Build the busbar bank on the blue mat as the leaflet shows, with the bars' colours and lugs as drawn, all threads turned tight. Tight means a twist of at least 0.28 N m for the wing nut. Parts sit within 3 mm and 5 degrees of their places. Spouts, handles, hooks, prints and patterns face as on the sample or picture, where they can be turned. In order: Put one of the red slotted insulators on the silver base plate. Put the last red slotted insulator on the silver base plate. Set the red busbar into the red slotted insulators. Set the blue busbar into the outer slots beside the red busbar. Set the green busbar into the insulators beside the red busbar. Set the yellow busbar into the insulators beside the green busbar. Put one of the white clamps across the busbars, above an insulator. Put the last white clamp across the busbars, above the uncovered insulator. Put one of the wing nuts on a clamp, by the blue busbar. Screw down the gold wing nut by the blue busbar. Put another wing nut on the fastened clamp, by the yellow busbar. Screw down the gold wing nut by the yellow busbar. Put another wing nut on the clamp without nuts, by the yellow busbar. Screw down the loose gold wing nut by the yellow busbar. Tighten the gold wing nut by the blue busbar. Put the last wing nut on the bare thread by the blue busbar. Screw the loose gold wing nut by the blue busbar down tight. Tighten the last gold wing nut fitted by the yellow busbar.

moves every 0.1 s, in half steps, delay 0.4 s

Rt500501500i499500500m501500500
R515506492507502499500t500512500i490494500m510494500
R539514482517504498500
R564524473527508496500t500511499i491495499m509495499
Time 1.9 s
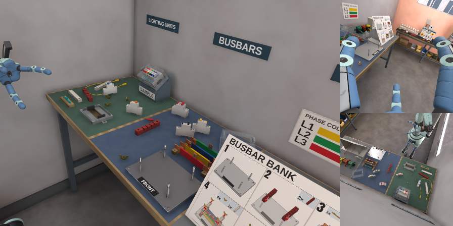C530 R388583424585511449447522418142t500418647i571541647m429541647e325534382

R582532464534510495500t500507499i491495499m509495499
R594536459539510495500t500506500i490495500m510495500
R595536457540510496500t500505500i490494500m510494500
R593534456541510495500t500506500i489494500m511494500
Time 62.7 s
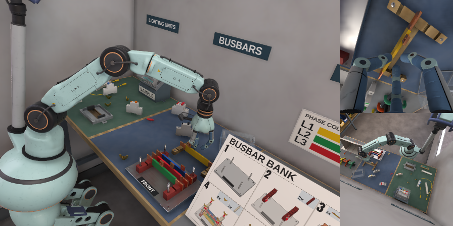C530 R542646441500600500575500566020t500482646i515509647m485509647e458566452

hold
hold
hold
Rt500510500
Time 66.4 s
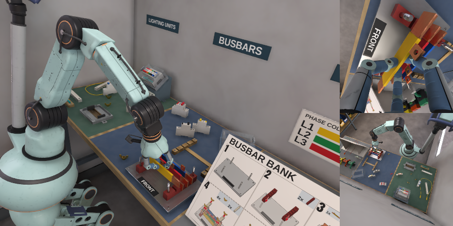C530 R501644404518597516573476564013t500496642i515512647m485513647e429543442

R498502499501500498500
R498506499502500497500
R498508499504502498500
R498508499504502498500
R500508500502502497500
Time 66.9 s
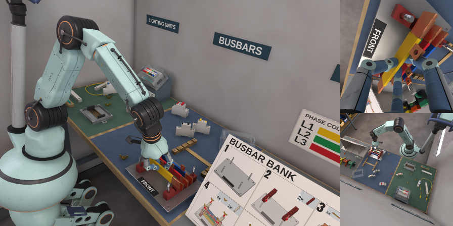C530 R501644405518597516573476564013t500496642i515512647m485513647e429543441

R500510500
R498510499501500498500
R497508500
R499508502
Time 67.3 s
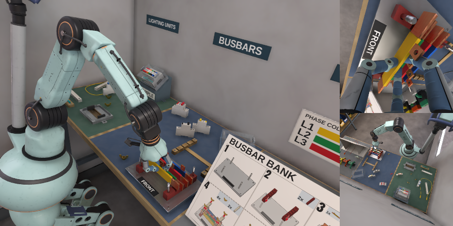C530 R500646404520596518573473563013t500496642i515512647m485513647e430543440

R500508500
R501508498
R500506500
hold
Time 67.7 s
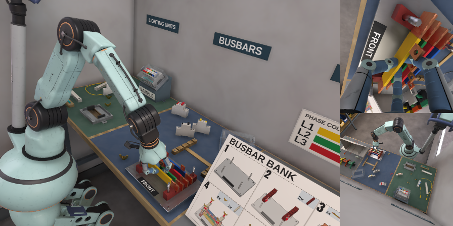C530 R500648404521596519573471562013t500496642i515512647m485513647e431544440

R500500500
hold
hold
R500500500t500514490i500497500m506493497
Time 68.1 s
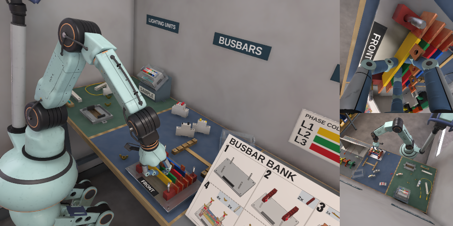C530 R500650404521596519573471562013t500496642i515512647m485513647e431544439

Rt500505497i500499500m501496499
Rt500499500i501500500m499500500
R500500503t500498500m498500500
hold
R502498501
R502482501
R502464501i501500500
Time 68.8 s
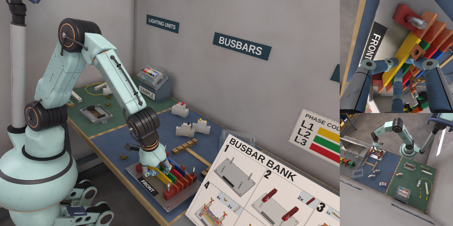C530 R500651404521596519573471562015t500495642i516514647m485514647e432544439

R500458500t500502499i501500500
R500464500t500497501i500499500m501498500
R500478500t500493503i498497500m502496500
Rt500491504i498496500
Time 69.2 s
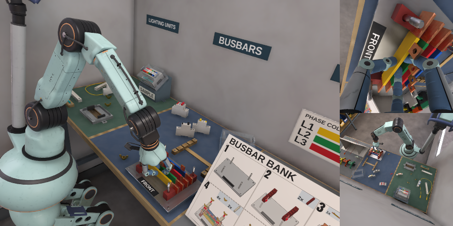C530 R501649405521596519573471562017t500493643i516513647m484514647e431544440

Rt500493503m501497500
Rt500495502m500498500
R499498502t500492501i505502500m495501500
R494476511499496502500t500483501i514507500m486507500
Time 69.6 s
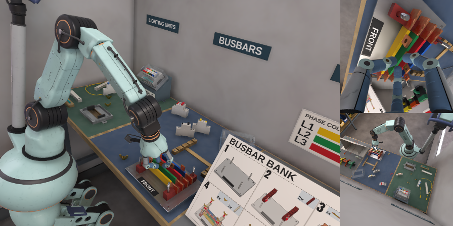C530 R501641405521596519573471562017t500491643i516512647m484512647e428542442

R488456524497492500500t500484500m487507500
R476454555496484499500
R462462582494476498500
R457476596493474499500
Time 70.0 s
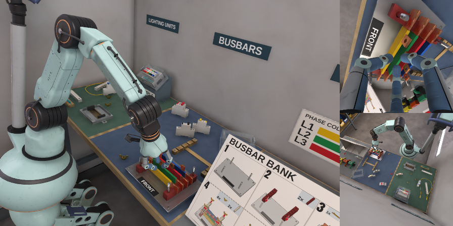C530 R501641405521596519573471562018t500484646i515509647m485509647e428542442

R455488597493474499500
R455494597493474499500
R454494599494474501500
R453494601496472499500
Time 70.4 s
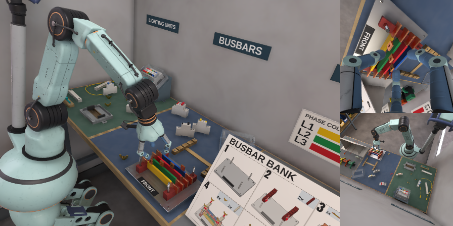C530 R495632416520596518565473571049t500467647i528516647m472516647e418538451

R455494597496474499500
R454494599494474501500
R454494602494474501500
R456494600494474501500
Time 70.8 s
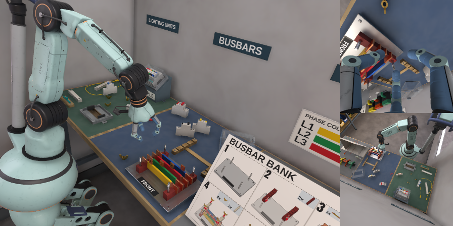C530 R485631438517597516549478584050t500467647i529516647m471517647e403535461

R456494600496472499500
R454496599497474498500
R453496601498474496500
R452498602501474496500
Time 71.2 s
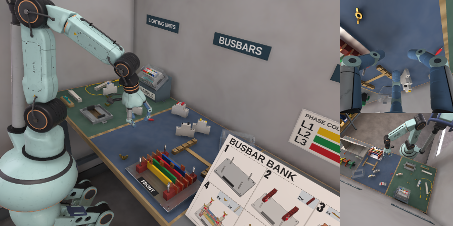C530 R474629460515598514531482593050t500467647i529517647m471517647e387533463

R454498602505474494500
R456500600508472493500
R453500601509472492500
R452500602509474492500
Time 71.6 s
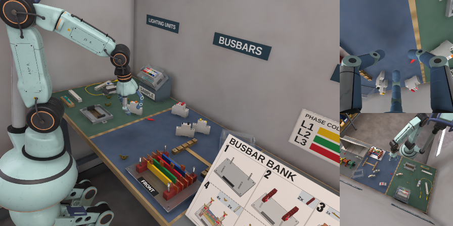C530 R464629481515598513511486598050t500467647i529517647m471517647e378533456

R453500601509474492500
R454500599509474492500
R452500602509472492500
R452502602506472492500
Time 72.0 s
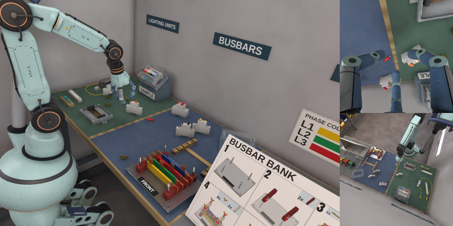C530 R454628503517597519490482598050t500467647i529517647m471517647e378533446

R453502603504474495500
R455502605498474499500
R454506602492474501500
R453506603489472501500
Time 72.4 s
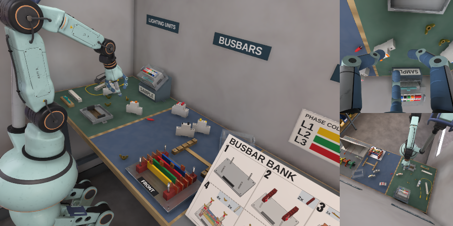C530 R443628525519594528469479593050t500467647i529517647m471517647e387533443

R454506602488474503500
R454506602486474504500
R456508600486474504500
R453508601485474503500
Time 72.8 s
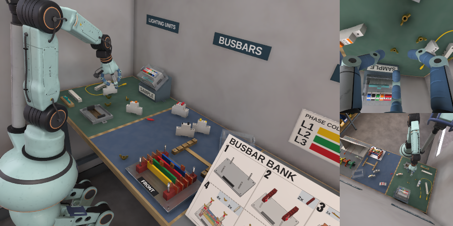C530 R433629547516594529451482585050t500467647i529517647m471517647e398533455

R454506599485474503500
R454506599486472504500
R454506599486474504500
R453506601485474503500
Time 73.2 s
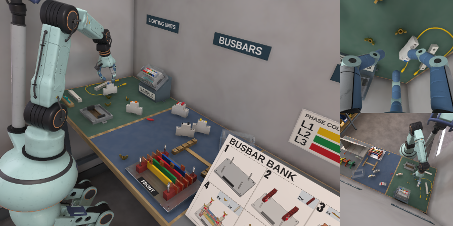C530 R423630569509598520435490575050t500467647i529517647m471517647e404538477

R455512597486474504500
R462534582490474503500
R471554562493478502500
R485556534498486503500
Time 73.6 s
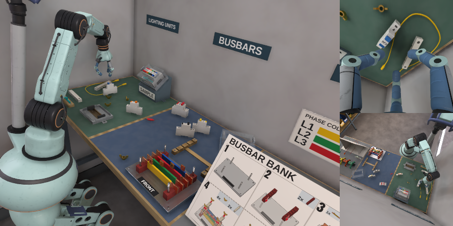C530 R412631590503600509421497561050t500467647i529517647m471517647e403549501

R496548512
R500528500
R501508498501500498500
hold
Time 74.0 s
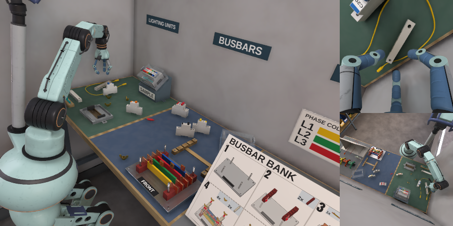C530 R404637608500600500411500545050t500467647i529517647m471517647e400568522

hold
R497516495
R493534492502500501500
R493544492
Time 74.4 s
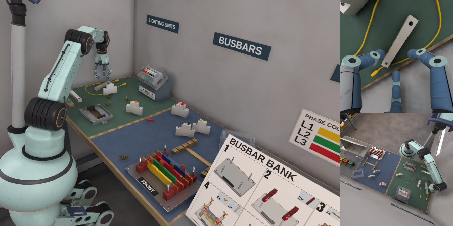C530 R403644610500600500410500543050t500467647i529517647m471517647e400571524

R495548493
R498544496
R500532497
R500518500
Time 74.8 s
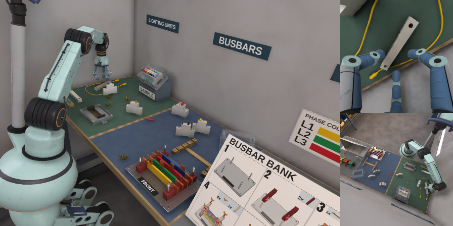C530 R402648609500600500410499543050t500467647i529517647m471517647e400570524

hold
R500500500
hold
Rt500508501i494497500m506497500
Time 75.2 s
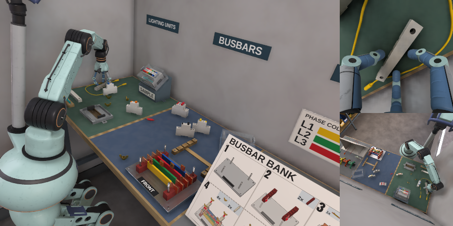C530 R402657608499600500410499543050t500467647i529517647m471517647e400571524

Rt500506502
Rt500506502
Rt500506502
Rt500507501
Rt500508500
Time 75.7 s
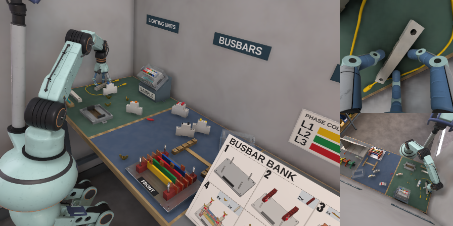C530 R402658608499600501410499543048t500468647i528516647m472516647e400571525

Rt500510499
Rt500511497i500499499m500499499
Rt500513496i500497498m500497499
Rt500514495i501495498m500495499
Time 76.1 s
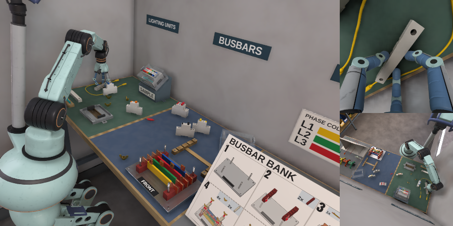C530 R402658608499600501410499543035t500477649i523514647m477514647e400571525

Rt500515494i501492498m500492498
Rt500516493i500491498m500491498
Rt500517492i498490499m501490498
R500496500
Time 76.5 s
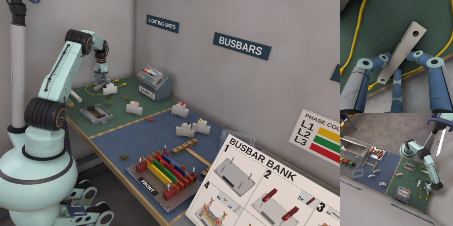C530 R402658608499600501410499543033t500482649i523516647m477516647e400571525

R500474500
R500450500
R501434496
R505430491
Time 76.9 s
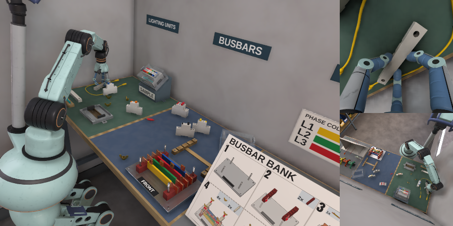C530 R402658608499600501410499543032t500483649i523516646m477516646e400571525

R512424479500502500500
R520420462500504500500
R533434437505506497500
R542456416509506495500
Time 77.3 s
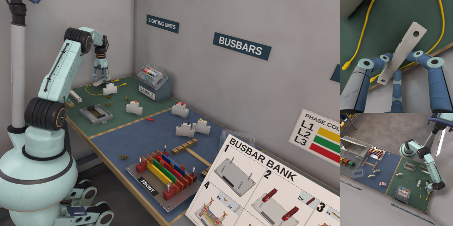C530 R402648607499600501410499543032t500483649i523516647m477516646e400568523

R548476405513506493500
R549488403516506492500
R549492403516506492500
R549492401515506491500
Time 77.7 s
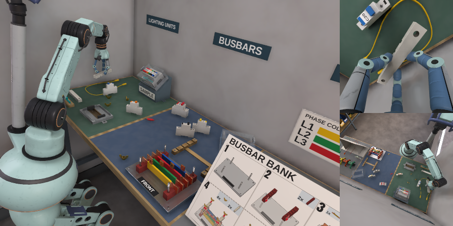C530 R406633599501600503411499546032t500483649i523516647m477516646e401558512

R549494401515506491500
R547494402515506491500
R549494401515506491500
R551494400513506493500
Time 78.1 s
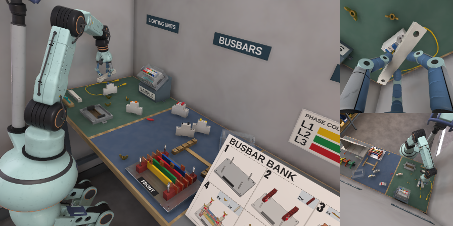C530 R417629578506599515413498550032t500483649i523516647m477516646e404542487

R550494402509506495500
R550494402504506495500
R550496402496506499500
R552498403489506501500
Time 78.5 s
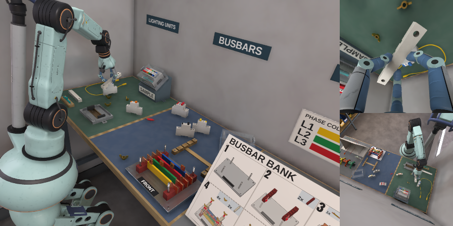C530 R428628556513595527415497553032t500483649i523516647m477516646e401534462

R552498406485508503500
R552498403482508506500
R552500403482506506500
R553500404482506506500
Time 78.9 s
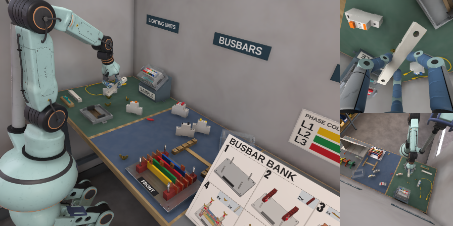C530 R439627534517594531418496557032t500483649i523516647m477516646e392533446

R553500404482508506500
R552500403483508505500
R552502403486506504500
R552504403489506504500
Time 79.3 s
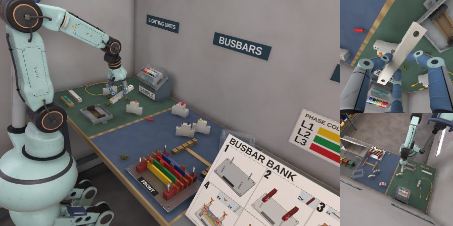C530 R451627513515597520421500561032t500483649i523516647m477516646e384533446

R554504400491506505500
R553504402493506505500
R553506402493506505500
R553506402493506505500
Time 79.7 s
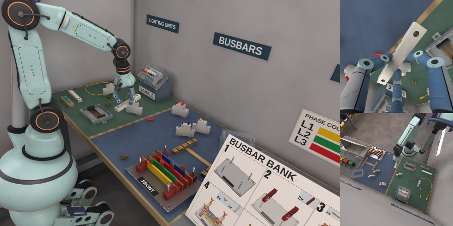C530 R462628491512599509424503565032t500483649i523516647m477516646e382533453

R553506402493506505500
R553508402493506505500
R553508402493506505500
R554508400493506505500
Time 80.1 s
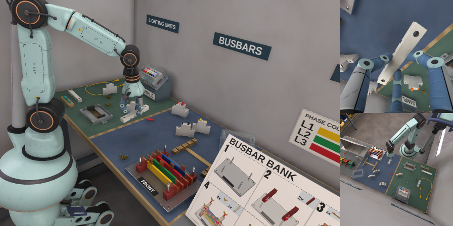C530 R473629470508600505427503568032t500483649i523516647m477516646e389533460

R553512402495508503500
R549516406496506502500
R539518426497504500500
R528518448497504500500
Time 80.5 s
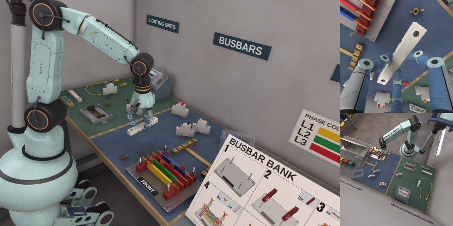C530 R484630448504600501430502571032t500483649i523516647m477516646e403535461

R516512474
hold
hold
R500498500
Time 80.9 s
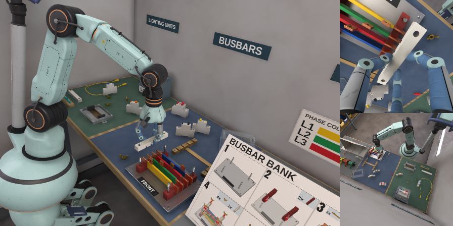C530 R494633429503600499433503574032t500483649i523516647m477516646e417538456

hold
hold
R500502500
R500506500
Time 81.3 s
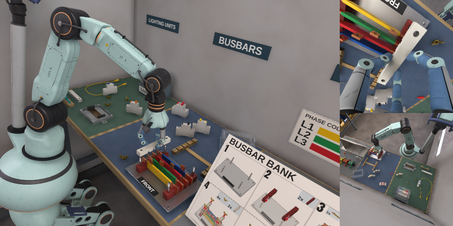C530 R496634425502600498434503575032t500484649i523516647m477516646e420539455

R500508500499500502500
R500508500500500503500
R498508499500500503500
R500510497
R500510500
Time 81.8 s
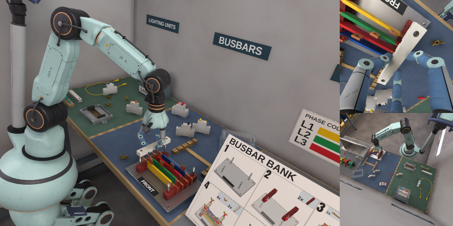C530 R496635425502600498434503575032t500484649i523516647m477516646e420539455

R500508500
R500508500
R500510500
R500508500
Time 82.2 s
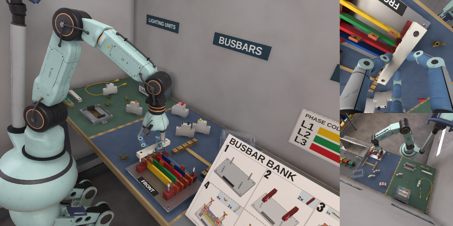C530 R496637425501600497434502575032t500483649i523516647m477516646e422539455

hold
hold
R502514501
R502530501
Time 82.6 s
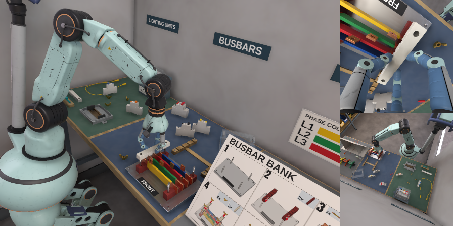C530 R496639425501600497434502575032t500484649i523516647m477516646e423540454

R502530501
R500520500
R500512500
hold
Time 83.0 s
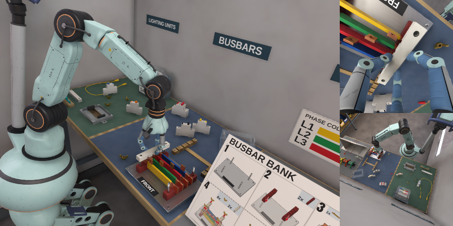C530 R496642425501600497434502575032t500484649i523516647m477516646e423540454

hold
R500500503t500510497i500497500m500497501
R499500504t500505499i500499500m500499500
R496500505t500499500i501500500m499500500
